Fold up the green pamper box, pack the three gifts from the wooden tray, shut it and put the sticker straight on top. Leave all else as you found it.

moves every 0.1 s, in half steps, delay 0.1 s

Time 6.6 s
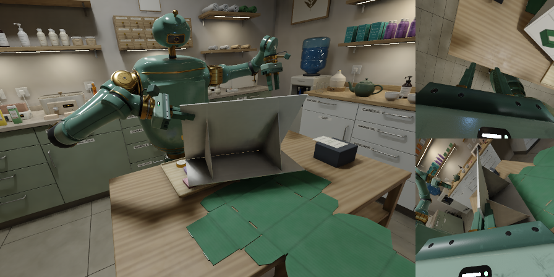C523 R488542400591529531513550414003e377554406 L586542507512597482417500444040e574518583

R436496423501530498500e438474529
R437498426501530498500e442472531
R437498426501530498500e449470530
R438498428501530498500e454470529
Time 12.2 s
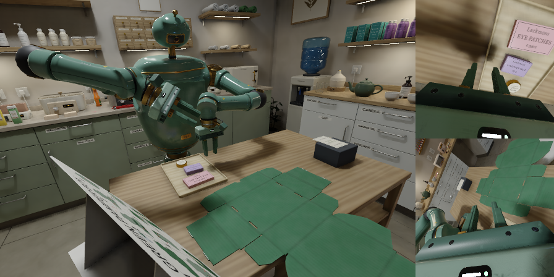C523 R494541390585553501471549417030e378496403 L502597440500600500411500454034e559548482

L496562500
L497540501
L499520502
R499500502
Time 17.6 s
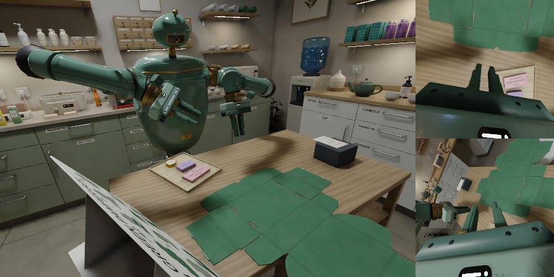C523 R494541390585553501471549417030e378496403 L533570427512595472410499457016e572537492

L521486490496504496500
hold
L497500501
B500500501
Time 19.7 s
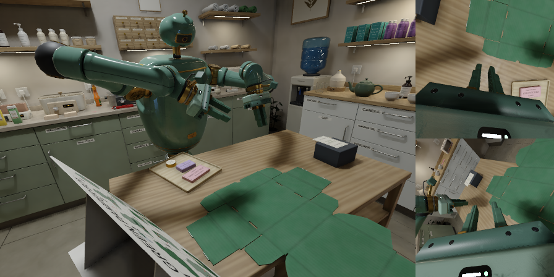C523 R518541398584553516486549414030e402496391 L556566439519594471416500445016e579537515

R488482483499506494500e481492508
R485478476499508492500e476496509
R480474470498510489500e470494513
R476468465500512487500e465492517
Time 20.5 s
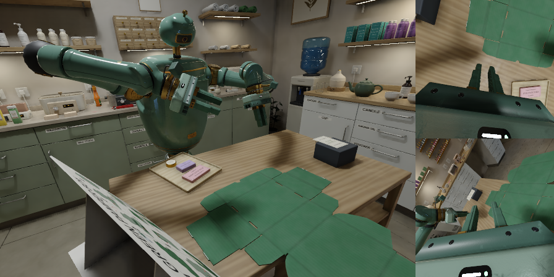C523 R509530385592539502481551416030e389494397 L556566439519594471416500445016e579537515

R456458445502524477500e450516523
R453460445504526475500e455516524
R452464444504528475500
R452470444506530475500
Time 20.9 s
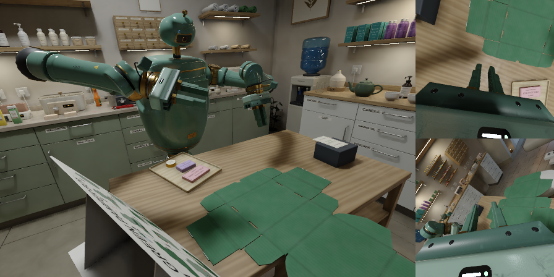C523 R500522373597522486476557421030e379498401 L556566439519594471416500445016e579537515

R454480448508528476500
R459490455511528478500e469546512
R467500461512526481500e475552506
R475512466515524484500e487554500
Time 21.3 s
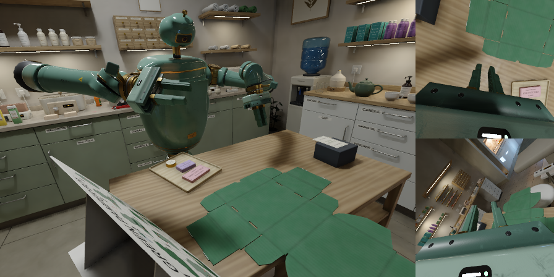C523 R490517362594507467471567431030e370507405 L556566439519594471416500445016e579537515

R485520476517520488500e495554496
R500528487518516493500e503554490
R513534500517512498500e516550485
R521540508515508504500e519544482
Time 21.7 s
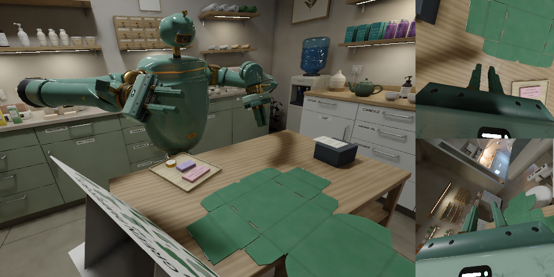C523 R487522356589503454468577444030e369518404 L556566439519594471416500445016e579537515

R528540516512504511500e523534480
R532536524508500516500e528524479
R531536528502498521500e528514479
R527534528495496524500e529508481
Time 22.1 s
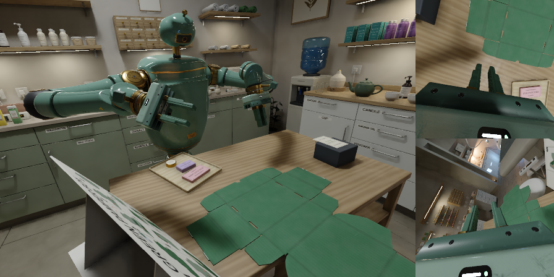C523 R493531360587514452461579453030e374526400 L556566439519594471416500445016e578537515

R524530528492494527500e526500482
R520528527490492530500e528496483
R515524524487492530500e522492484
R512524524486492529500e521488486
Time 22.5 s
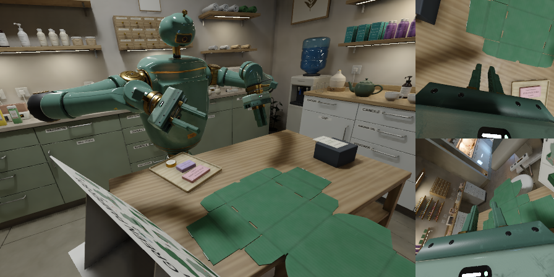C523 R499538366584529455448567446030e380527396 L556566439519594471416500445016e578537515

R509520522487492528500e517488488
R504516521488490526500e514486491
R501516518488492523500e513486492
R501514516490492520500e515488494
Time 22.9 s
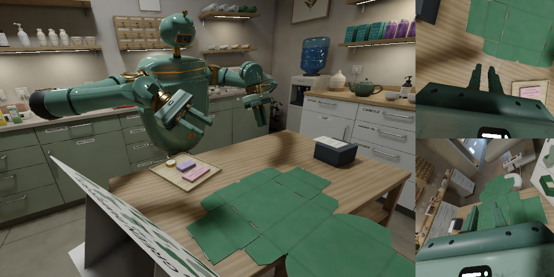C523 R501543370580542456440549436030e384524393 L556566439519594471416500445016e579537515

R500512513492494517500e512490494
R498508509494496515500e506490495
R498504506494496511500
R499502504
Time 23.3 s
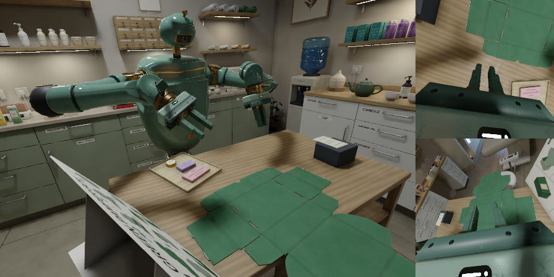C523 R501545373576549457437536431030e387522392 L556566439519594471416500445016e578537515

R500502503499498502500
hold
hold
R499498502
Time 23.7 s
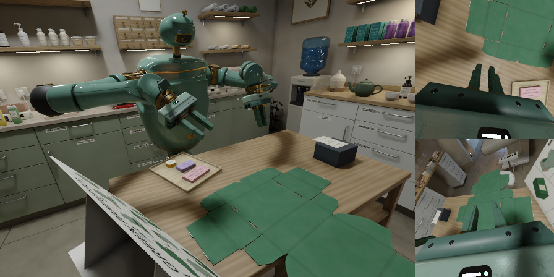C523 R501546373575550457438533429030e387522392 L556566439519594471416500445016e578537515

hold
hold
R499496502
hold
R499498502
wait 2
R500502500 L500502500
R500514500502500501500e504526495 L500514500e510490503
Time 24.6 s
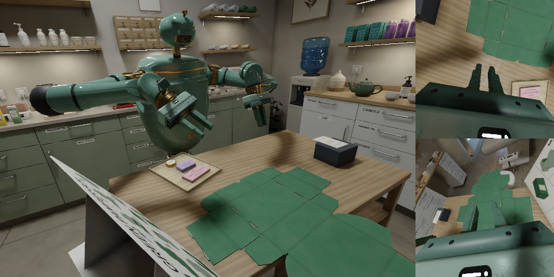C523 R501546374575550457438533429030e387522392 L556566439519594471416500445016e578537515

R502534501e506554492 L500532500e519490502
R503548500e506566492 L501546498e521502498
R501550498e505568494 L501550498e520512497
R500544500e502564494 L500544500e518514496
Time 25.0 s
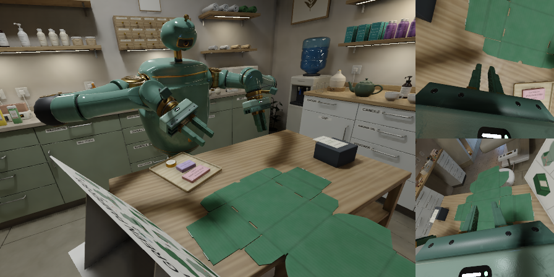C523 R501553373575551458438533429030e388531391 L556573439519594472416500445016e582537515

R498532503e502558494 L499532502e516510495
R498518503e504548495 L498518503e514500495
R497502500e502526497 Le507490500
R498496503498500499500e497506500 L498496503
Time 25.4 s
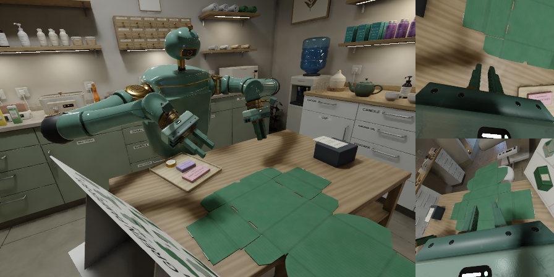C523 R501560373575551458438533429030e388544389 L556581439519594472416500445016e585539514

hold
hold
hold
R523532500510506523496 L502506457
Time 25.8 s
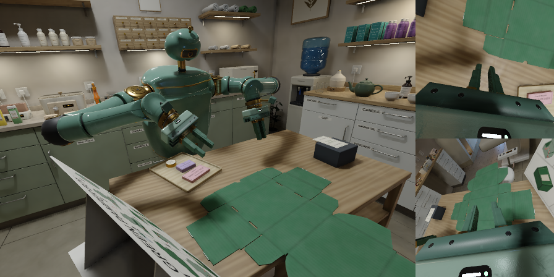C523 R501560374575550458438533429030e388544390 L556581439519594472416500445016e585538514

R545564503518512546492 L505512414
R556576505522512554500 L508518396
R554574508522512554495 L506514398
R549568511522512554500 L504512401
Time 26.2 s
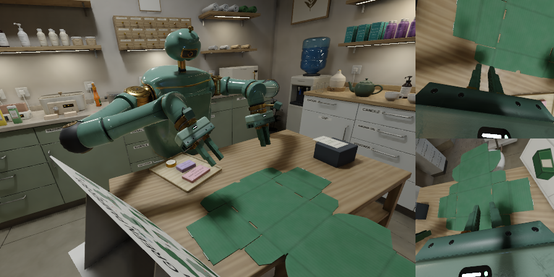C523 R509571374556573461426523437022e409549382 L557583424518594472417500445016e580540502

R544568511521512553500 L504518404
R535582506516508539500 L503546425
R521588506508506523500 L501568456
R506558505503504510500 L500548480497502498500
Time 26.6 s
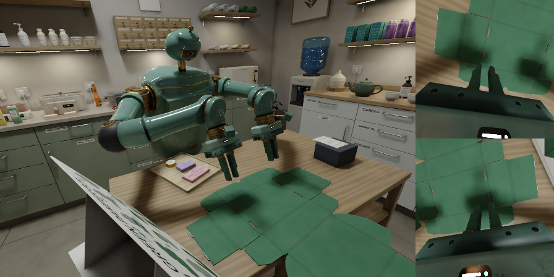C523 R519588376523593470417502444017e435549381 L558589404518594472417500445016e568545488

R500520503
R499500502
hold
hold
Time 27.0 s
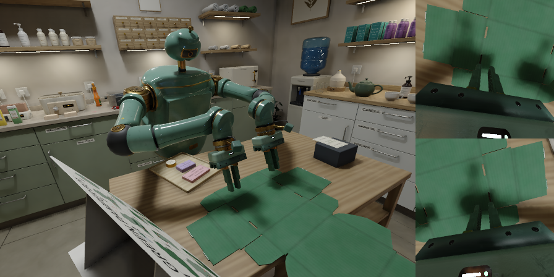C523 R520596376518594471416499446017e438552382 L558595402519594471416500446016e567549487

hold
R501540498500498500500 L494540498
R504578498 L492578494
R503574500 L495574496
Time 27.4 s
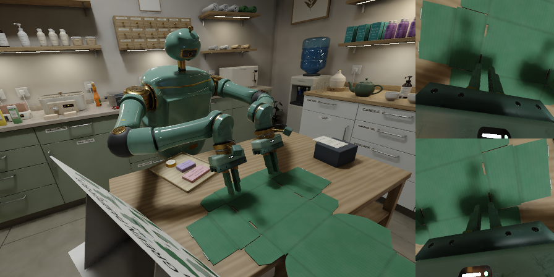C523 R520601376518594471416499445017e438554383 L558601401519594471416500446016e566551487

R500544500 L497544500
R499518502 L498518503
hold
hold
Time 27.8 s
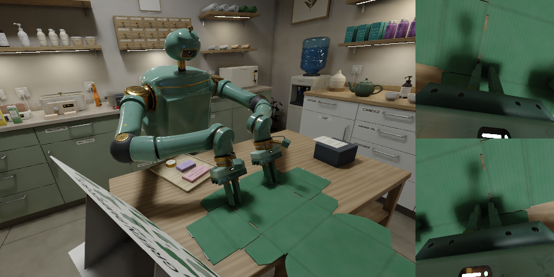C523 R521609376519594471416500445017e438560384 L558609401519594470416500445016e564556487

hold
R499508504 L499506504
R504508515502496501500 L500506517502498501500
R507508530502494501500 L501506536502494501500
R509508544502492501500 L503506552502492501500
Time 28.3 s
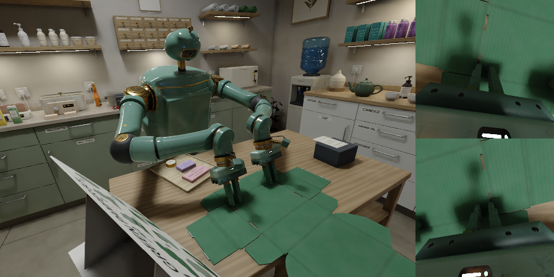C523 R521609376519594471417500445016e438560384 L557609402519594471417500445017e565556488

R512508551502490501500 L506506559502492501500
R514508555502488501500 L507506565502490501500
R517508558502488501500 L505504571503488500500
R516508559503488502500 L506506572503488500500
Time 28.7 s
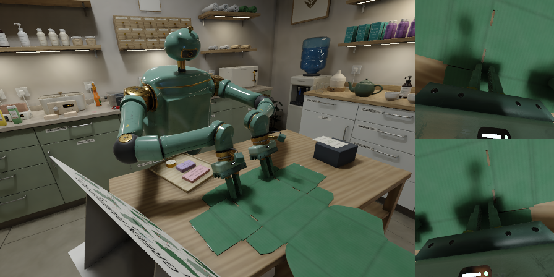C523 R523609386521594472421500439016e440561385 L558609414521594471420499440016e573557496

R515510561503488502500 L505506571502488501500
R514508558502488501500 L505506566503488502500
R515508554502488501500 L505506564503490502500
R513508547502490501500 L504504555503492500500
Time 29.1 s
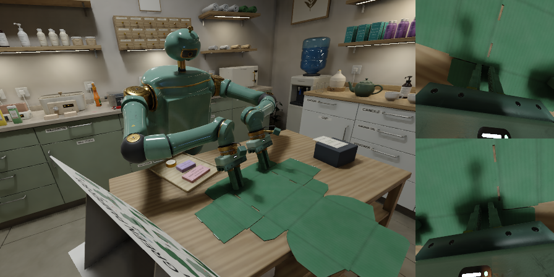C523 R526609397523594474426499433016e445561386 L559609428523593473426499433016e579557506

R511510538502492501500 L504506545503492500500
R506510525 L502504527
hold
hold
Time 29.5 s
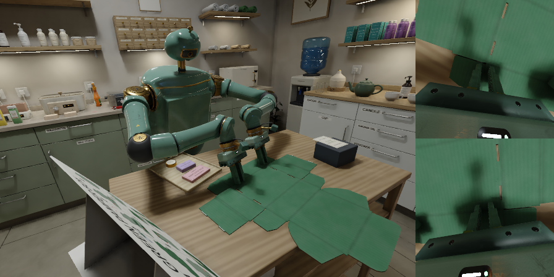C523 R528609404524594475430499429016e449562387 L559609437525593475429500430016e582556512

hold
L500506503
L499506504502498501500
R500508510502494501500 L495506514502494501500
R501508516502490501500 L488506523502490501500
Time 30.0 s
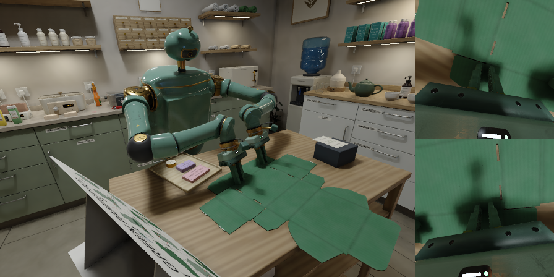C523 R529609404525594475430500428016e449562388 L559609437525594475430500429016e582556512

R500508517502486501500 L485506531502486501500
R500508520502484501500 L482506534502484501500
R501508518502486501500 L482506531502486501500
R501508516502488501500 L485506526502488501500
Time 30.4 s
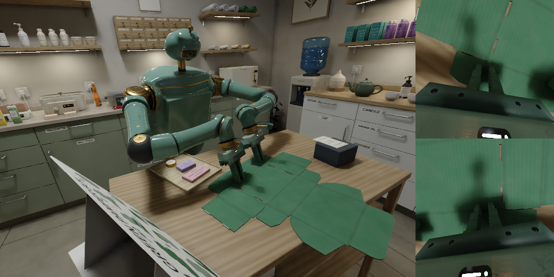C523 R529609407527594478438500422016e449563388 L556609443528593478437500422016e583555513

R500508510502492501500 L490506517
R499502504502496501503 L497500508502498504504
R503472492502500501500 L510468497
R510440477502502501513 L526436485500502503516
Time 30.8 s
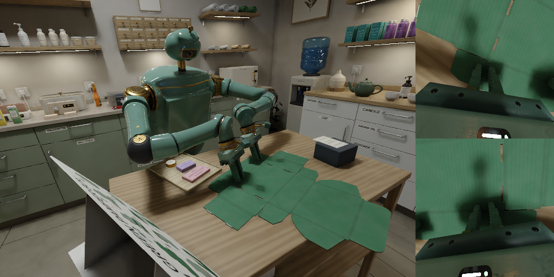C523 R529609409527594480442500419019e448563388 L555608446527594480441500420020e583554514

R517442448503506500500 L551442465499506502500
R523468420503510500513 L575470449500510503513
R527486408504510498500 L586486442499510504500
R530486406504510498512 L586488442498510503512
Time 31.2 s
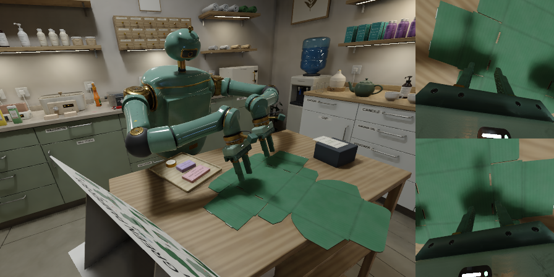C523 R533599395526595481437502422045e449557386 L568598437524595478436498423045e585549514

R529484404504510498500 L587488443498510503500
R526486408502510497513 L586488442498510503513
R528486406502512497500 L586488442498510503500
R526486412501510498500 L581488445498510503500
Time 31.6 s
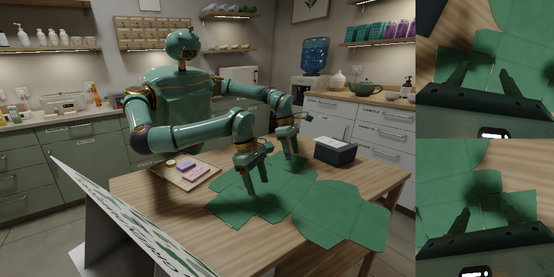C523 R540596375526595483432505427070e452555387 L587595424519595475431495428070e583550510

R516490445501506498500 L552492467
hold
hold
hold
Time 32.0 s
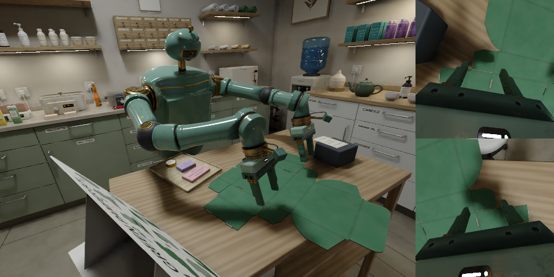C523 R543595365526595483429507430070e458553388 L596594418516595474429493430070e579549504

hold
L500500500500502500500
R502500501
hold
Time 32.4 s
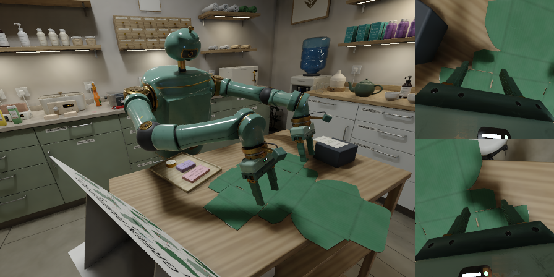C523 R543595365526595483429507430070e457553388 L596594418517595473428493431070e580549504

hold
hold
R508538489 L512538494
R518572479 L524574488500498500500
R515576484 L519576492
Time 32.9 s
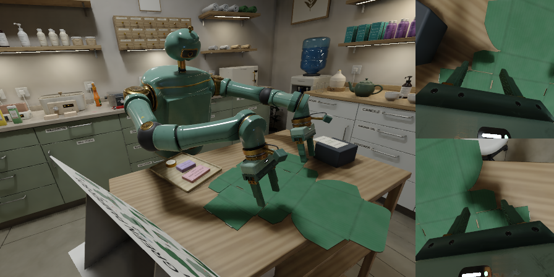C523 R544598364526595483429507430070e459554389 L597597417516595473428493431070e579551503

R504556495 L504554498
R497526500 L499528502
R499508502
R500508500500500500500
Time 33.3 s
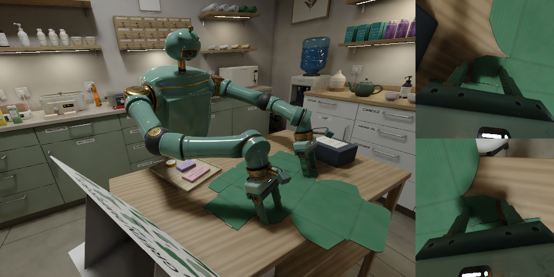C523 R546609362526595483429507430070e462559392 L599609416517595473429493430070e576556501

hold
R499508502 L497508500
R505506506 L492504494
R512504511 L486502489
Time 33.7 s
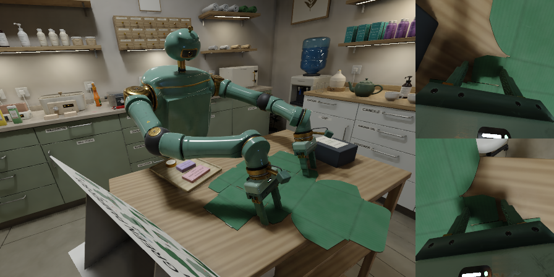C523 R546609362526595482429506430070e461559392 L599609416518595473429494430070e576556501

R515504516 L484500485
R514504515 L487500488
R512504511 L492500491
hold
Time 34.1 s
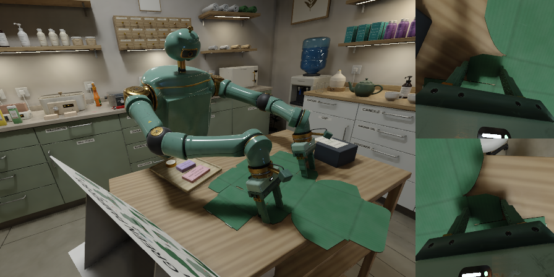C523 R547610364525595481429505430070e463559393 L597609414518595474429494430071e575556499

hold
R507504508
R507504508501498498500 L494500495499502502500
R504500505495498506500 L494496495505502494500
R503496502488498513500 L494492495512500487500
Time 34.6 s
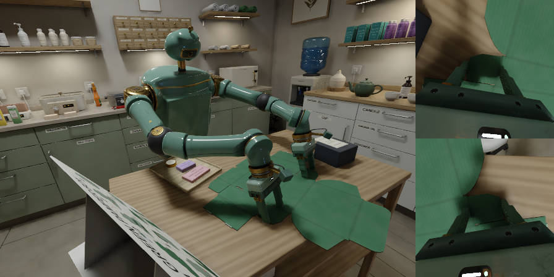C523 R547610364525595481428505430071e463559393 L597609414518595475429495430071e575556499

R503488502 L492484494
R505480506501498498500 L492474491499502502500
R510464513510498490500 L488464489490502510500
R514454518515500484500 L484456488484500515500
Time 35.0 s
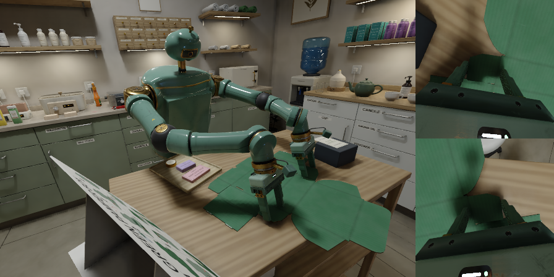C523 R548607363519595476429497430071e466557394 L597606413523595480429503430071e573554496

R520456523516500482500 L479456482482500517500
R519464522518500483500 L479462482482500517500
R496490499515498486500 L504488505485500516500
R470520473513498490500 L531522533490502513500e525516546
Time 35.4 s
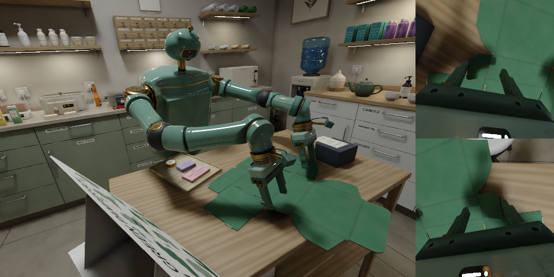C523 R550598366529594485429511431071e464555392 L594596411514594470429488430071e576552498

R472542474510500490500 L529542529490502510500
R489548492511500488500 L507548510489500512500
R507528510512500487500 L489528492488498513500
R520496520514500485496 L480498480485500514496
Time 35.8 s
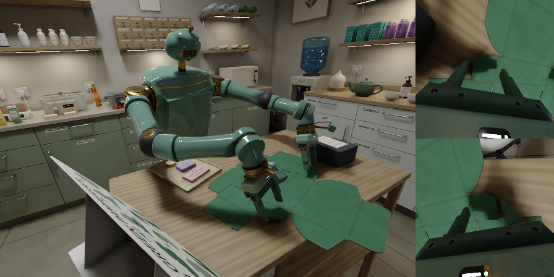C523 R546606362537593494431523432070e457560390 L598604415505592462430476432070e579557506

R527462528515500484500 L472462474484500515500
R534442538516500482489e505482496 L464440468482500517489
R539452541512500487500e514482501 L460452463489500512500
R538472536506500495488 L462474464495500506487
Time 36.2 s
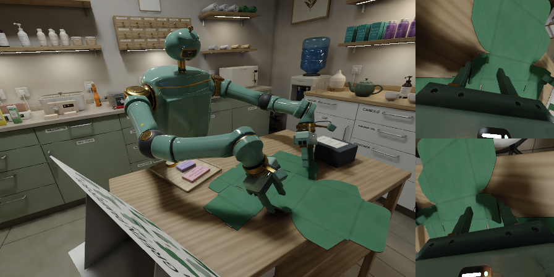C523 R551599367548588504434538435056e457560390 L593598410495587452434461436056e579557506

R535494533505500496500 L462494467495500506500
R532512531505500494494 L467510471492500507494
R526524529506500492500 L472522474492500507500
R522530524506500492500 L476530479494502505500
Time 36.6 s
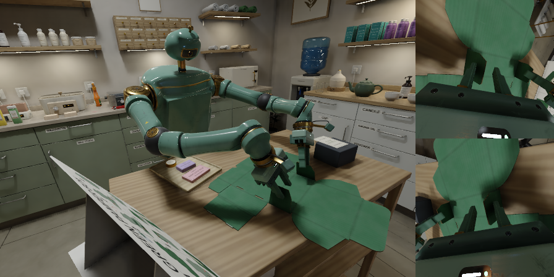C523 R559597375551586508436544437038e462559392 L586596403491585448437455437038e576557501

R515532516505500494500 L484532485495500504500
R510532513504500495500 L486532489495500504500
R507524508 L492524494
R504518505500500500497 L495518496
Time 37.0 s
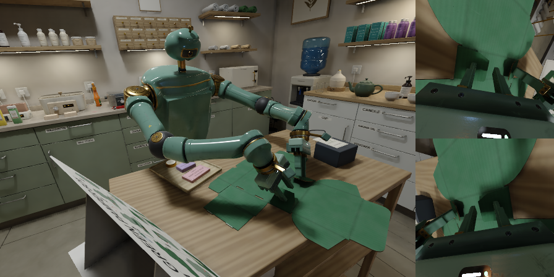C523 R563604379555583511438549439038e463564395 L582603399488582445438450439038e573562500

hold
R502504504 L497504498
R500480503 L498480499
R498450499503500500509 L503450502502500501506
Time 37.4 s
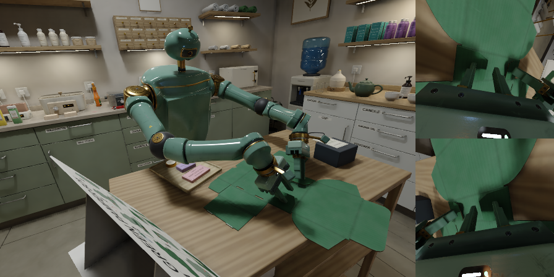C523 R563605379555583510438549439035e463564395 L581604398488582444438450440038e572562499

R485418486498500503500 L515416516502500497500
R466408475493500510507 L526406532509500492506
R436436472490498520500 L533436562518502489500e532448527
R409476472488496529505 L533474589528504486506
